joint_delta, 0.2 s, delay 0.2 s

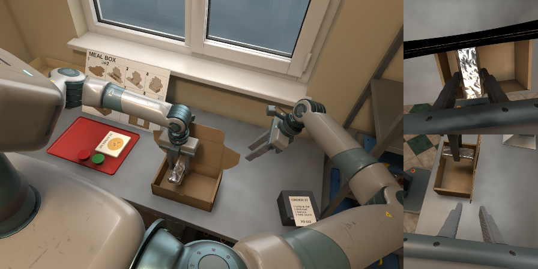R joints 70 49 -77 89 102 -72 -58, 637 -232 220, -4 48 -87, 100 4 -3, 40. L joints 72 17 -97 96 71 -80 85, 549 5 111, 0 0 -100, 5 -100 0, 50. Torso joints 857. Base. Camera -12 -248 968, 65 20 -73, 35 -94 5

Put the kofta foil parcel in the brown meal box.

L440483477433451544478498 B500500500
